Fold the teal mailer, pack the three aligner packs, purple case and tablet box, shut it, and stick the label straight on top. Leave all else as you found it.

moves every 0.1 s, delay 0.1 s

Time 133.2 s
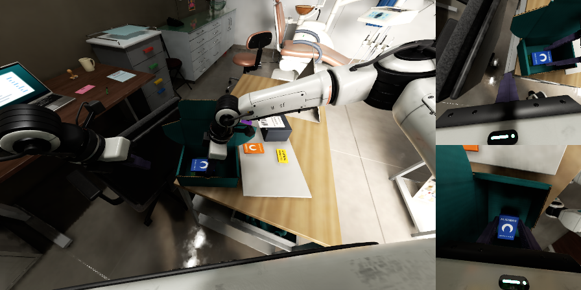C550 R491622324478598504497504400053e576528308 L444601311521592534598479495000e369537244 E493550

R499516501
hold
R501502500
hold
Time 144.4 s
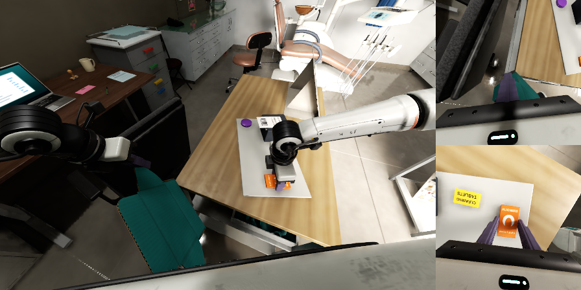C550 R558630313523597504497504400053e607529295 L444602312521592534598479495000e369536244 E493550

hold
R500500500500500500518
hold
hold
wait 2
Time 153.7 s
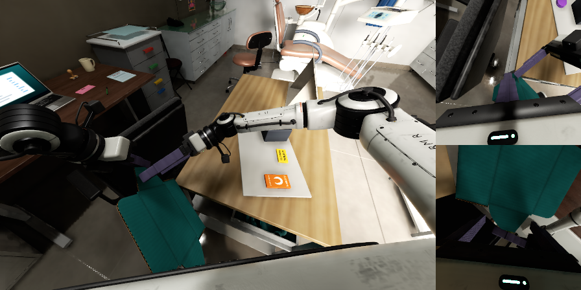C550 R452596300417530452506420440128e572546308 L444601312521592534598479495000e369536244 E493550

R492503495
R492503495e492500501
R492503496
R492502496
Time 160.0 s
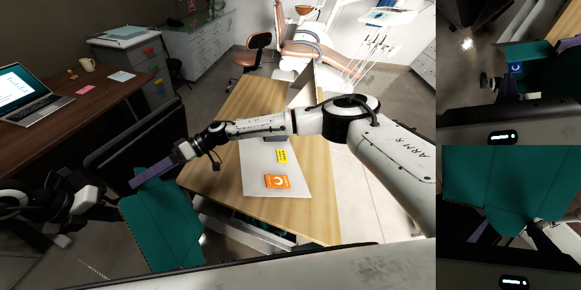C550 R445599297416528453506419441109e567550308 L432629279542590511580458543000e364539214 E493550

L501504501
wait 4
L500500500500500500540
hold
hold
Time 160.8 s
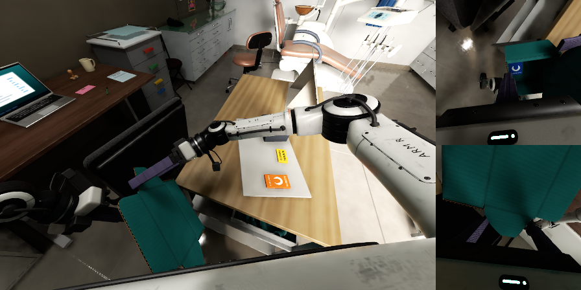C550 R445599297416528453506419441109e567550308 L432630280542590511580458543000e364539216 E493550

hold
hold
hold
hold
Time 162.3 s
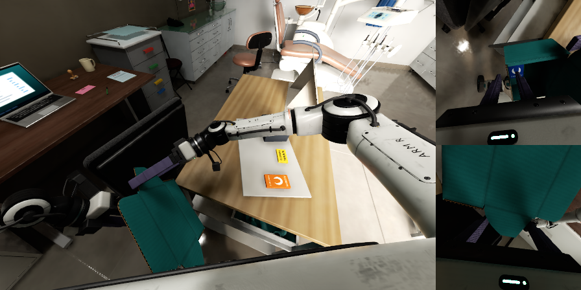C550 R445599297416528453506419441109e567550308 L435638281545588513579454541040e364542220 E493550

L507514502
L506512502
L505509502e501502510
L503506501
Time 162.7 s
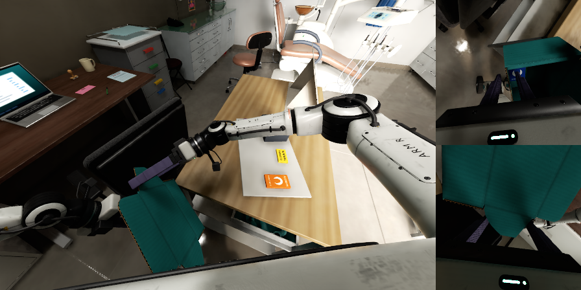C550 R445599297416528453506419441109e567550308 L438643281545588513579454541040e365545225 E493550

L501503502
R500501501
hold
hold
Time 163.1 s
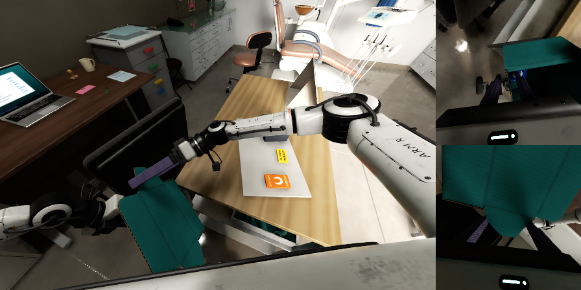C550 R445599297416528453506420441109e567549308 L439645282544589514579454541040e365545227 E493550

hold
hold
L500500500500500500460
hold
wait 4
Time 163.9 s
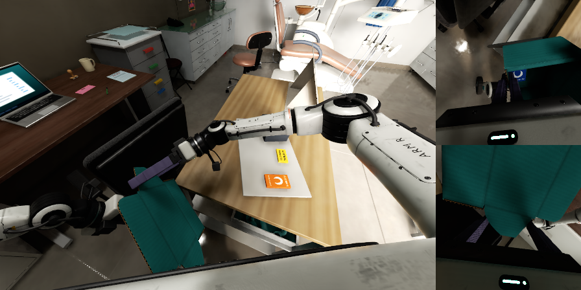C550 R445599297416528453506420441109e567549308 L439645282544589514579454541009e365545227 E493550

hold
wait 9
R500501501500500499519
hold
hold
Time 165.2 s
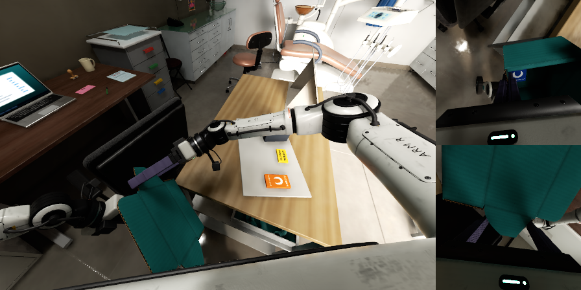C550 R445599297416528453506419441109e567549308 L439645282544589513579454541003e365545227 E493550

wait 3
R500500499
hold
R504499502
R509497505
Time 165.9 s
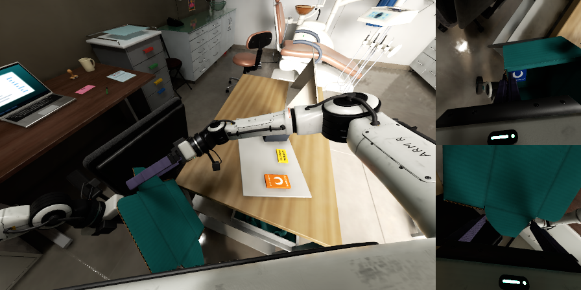C550 R445599297416528453505419441128e567549308 L439645282544589514579454541003e365545227 E493550

R513495507
R515495507
R515495508
R514495508
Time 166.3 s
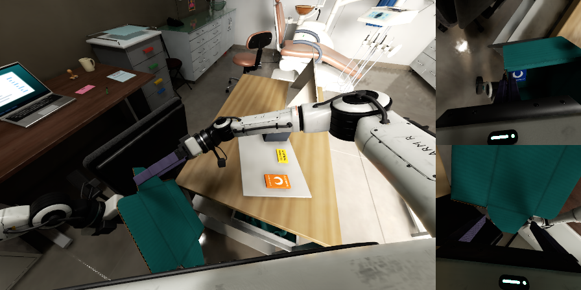C550 R449597299416528454505419441128e571547308 L439645282544589514579454541003e365545227 E493550

R517496509508498499500
R523497512521494495500
R528497516530490492500e508451500
R531497516531487490500e503447498
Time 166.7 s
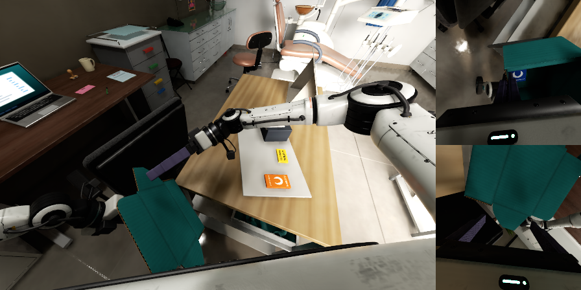C550 R458595304419538455506429430128e577540308 L439645282544589514579454541003e365545227 E493550

R537497517530485491500e506452494
R544496519528484492500
R549495519525482494500
R550494519523481497500
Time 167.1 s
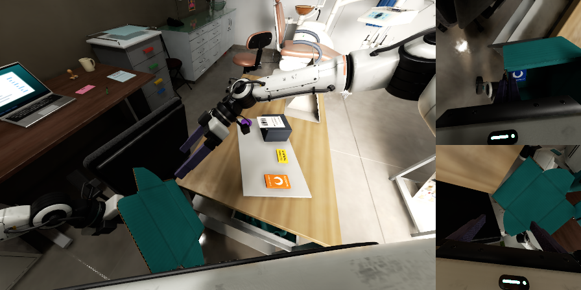C550 R472594311432563463514462409128e581520305 L439645282545589513579454541003e365545227 E493550

R550495518521480498500
R551495518520479498500e523491488
R551494517519478498500e522492487
R551494517518478498500e521494487
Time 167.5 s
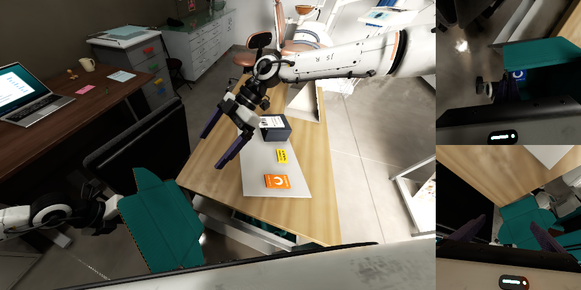C550 R496591320446579471544497410128e592514300 L439645282544589513579454541003e365545227 E493550

R551496517517478497500e520497488
R552497516517477496500e519497488
R552503510516476494500e518497487
R551513500516476492500e520499485
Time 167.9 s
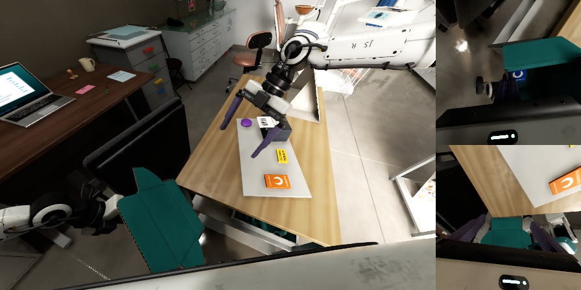C550 R516589327456587476568515428128e602512294 L439645282544589513579454541003e365545227 E493550

R546524490515475491500e521501484
R541531483514474490500e521509486
R536533479513474489500e520513487
R535534477512475489500e519516487
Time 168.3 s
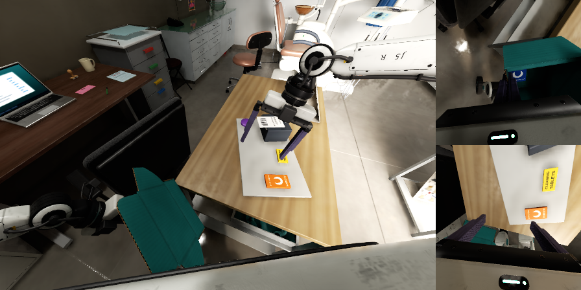C550 R539598325476596487593519468128e611514287 L439645282544589513579454541003e365545227 E493550

R533532478509480489500e519518487
R529528481507490490500e515519489
R522522485505498491500e510515493
R514514490503501494500
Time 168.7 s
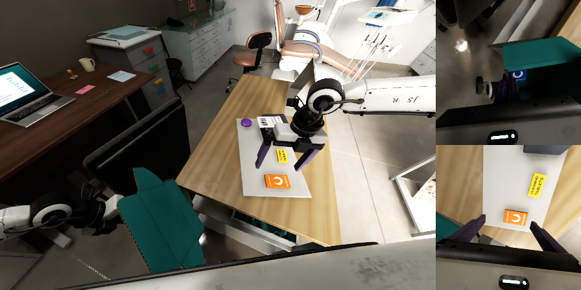C550 R553612315494600497600506497128e619521281 L439645282544589513579454541003e365545227 E493550

R508507495501501497500
R503503498
hold
hold
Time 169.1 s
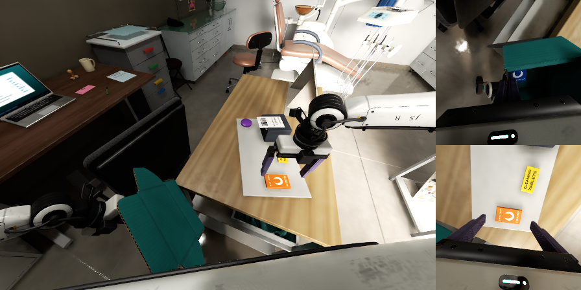C550 R558616312500600500600500497128e621524280 L439646282544589513579454541003e365545227 E493550

hold
hold
L500493499498500501500
L499486499495500502500
L499481499493500502500
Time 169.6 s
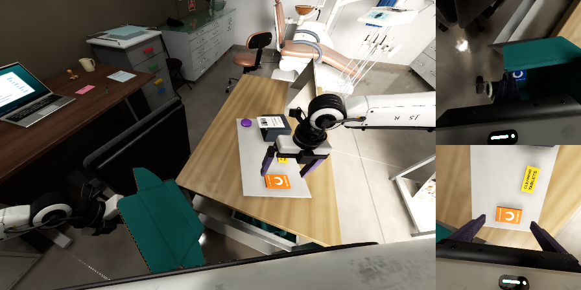C550 R558616312500600500600500497128e621524280 L439645282544589513579455541003e365545227 E493550

L500480499492500501500
L501480499491498501500
L502480499490497502500
L504480499490497502500
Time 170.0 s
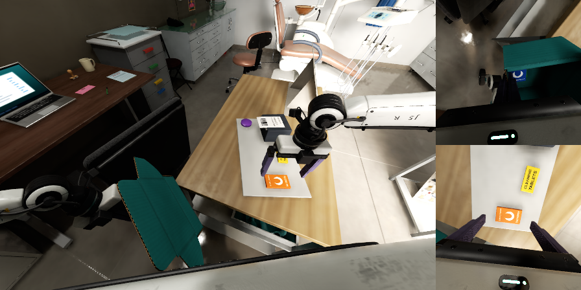C550 R558616312500600500600500496128e621524280 L439636281541591502580463547003e365543229 E493550

L505481500490497502500
L505483500490496502500
L506483501490495501500
L508484501491494501500
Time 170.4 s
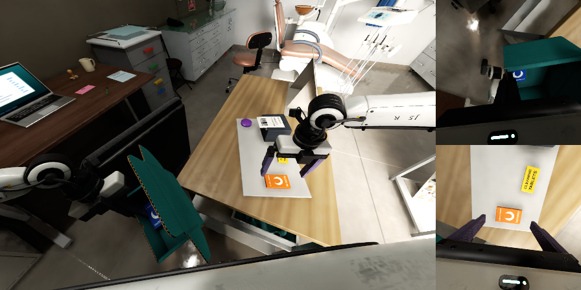C550 R557616312500600500600500497128e621524280 L440628281538592490578474556003e366542235 E493550

L509485502491494501500
L509486504492494500500
L510487505492493500500
L511488506493492500500
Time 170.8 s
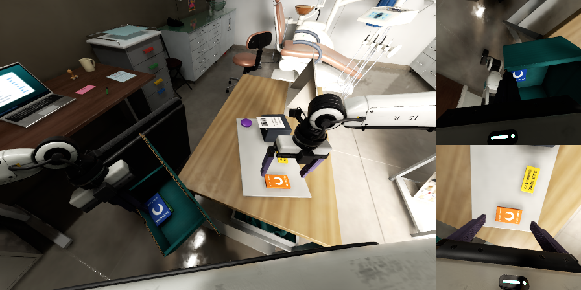C550 R557616312500600500600500497128e621524280 L444621282538591481573484566003e368541242 E493550

L512488506493492500500
L513489507494491500500
L514491508495491499500
L516493509496491499500e506496513
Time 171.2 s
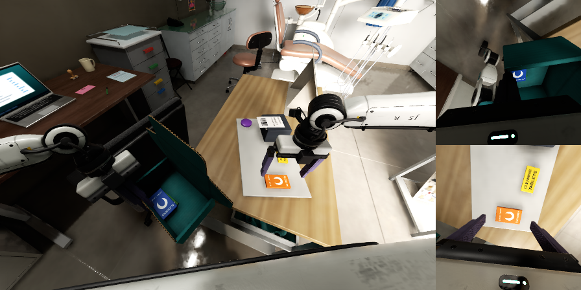C550 R557616312500600500600500497128e621524280 L449616285540589476564492577003e371541248 E493550

L517494511496490499500
L518496512498490499500
L520499513500489499500
L521500514500489500500
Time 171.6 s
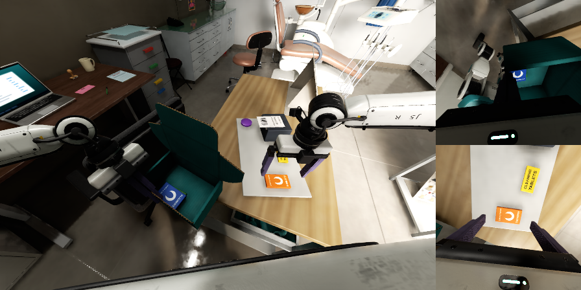C550 R557616312500600500600500497128e621524280 L456613289544587477552496585003e373539254 E493550

L521500514500489500500
L521500515501489499500
L521501515501490499500
L521501515501490499500
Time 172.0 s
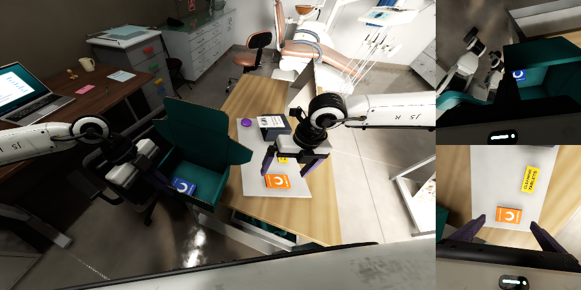C550 R557616312500600500600500496128e621524280 L466614295547587485536497593003e377540259 E493550

L522500515500489500500
L522500515500489500500
L521501515501489499500
L519504514501490499500e512499513
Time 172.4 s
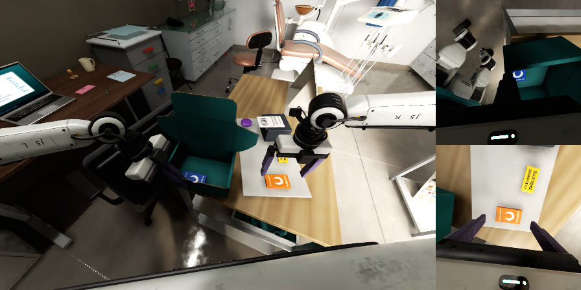C550 R557616312500600500600500496128e621524280 L475614302548587492521497598003e382541266 E493550

L517507512501491499500
L513507509501493500500
L509507505500495500500
L505504504500497500500
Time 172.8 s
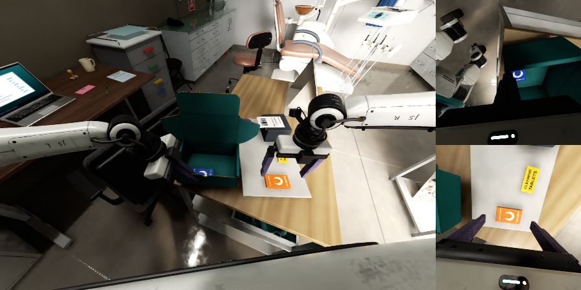C550 R557616312500600500600500496128e621524280 L482617307549587499509496600003e386541271 E493550

L503503502501498499500
hold
L500500500
L500500500500500500500
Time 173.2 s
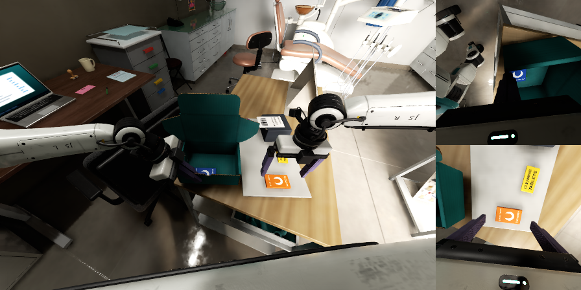C550 R557616312500600500600500497128e621524280 L484619308550587502504496600003e387542272 E493550

hold
hold
hold
L502502501500499500500
L504506502
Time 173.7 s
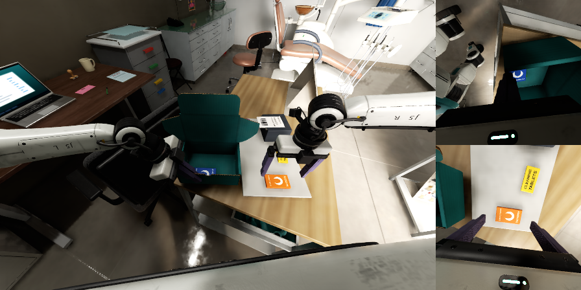C550 R557616312500600500600500497128e621524280 L484619308550587501504496600003e387542272 E493550

L505508502
L504507502
L503506502500499499500
L501505501
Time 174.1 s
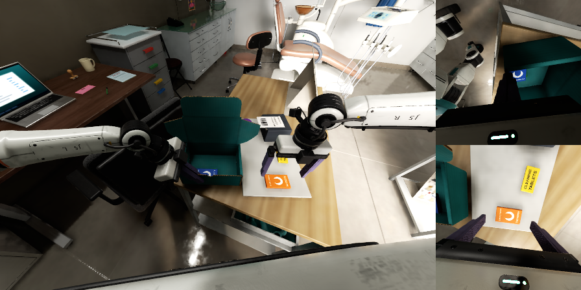C550 R557616312500600500600500496128e621524280 L486622309549587501503497600003e389544273 E493550

L500505501500500500500
L500504500
L500502500
L500501500
